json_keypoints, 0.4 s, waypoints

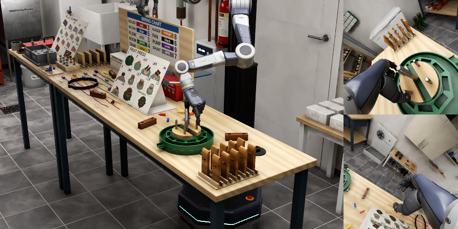R 492 26 535, 0 0 -100, 100 0 0, 41, tips 15 19 124, 24 75 125, 6 75 125, -10 40 66, -21 39 60. L 493 402 111, -1 0 -100, 0 -100 0, 49, tips 15 -4 125, 15 -89 126, 6 -45 62, -10 -43 56, -22 -42 51. Base. Camera 1703 2141 979, -50 -79 -37, -84 54 -1
{"right": {"points": [492.4, 26.3, 655.2, 461.4, 26.1, 535.3, 522.8, 26.1, 535.1], "thumb": [15.1, 18.7, 124.3], "index": [24.1, 74.9, 125.4], "middle": [6.0, 75.3, 125.1], "ring": [-10.0, 40.3, 66.2], "little": [-21.4, 39.2, 59.7]}, "left": {"points": [494.4, 402.6, 230.7, 492.9, 368.2, 110.8, 492.6, 436.7, 110.7], "thumb": [15.2, -3.8, 124.7], "index": [15.3, -89.4, 125.9], "middle": [6.0, -45.3, 62.5], "ring": [-10.1, -42.6, 56.1], "little": [-21.8, -41.6, 50.8]}, "base": [0.0, 0.0, 0.000]}

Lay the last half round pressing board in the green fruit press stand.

{"right": {"points": [492.6, 26.3, 655.2, 461.4, 26.1, 535.3, 523.0, 26.1, 535.1], "thumb": [15.2, 18.5, 124.3], "index": [24.1, 75.0, 125.4], "middle": [6.0, 75.5, 125.1], "ring": [-10.0, 40.7, 66.2], "little": [-21.3, 38.9, 59.9]}, "left": {"points": [494.4, 402.7, 224.6, 492.9, 375.8, 104.7, 492.7, 429.3, 104.6], "thumb": [15.2, -14.9, 124.8], "index": [15.9, -78.2, 126.1], "middle": [6.0, -45.3, 62.4], "ring": [-10.6, -42.1, 56.6], "little": [-21.1, -40.8, 51.5]}, "base": [-0.1, -0.1, 0.000]}
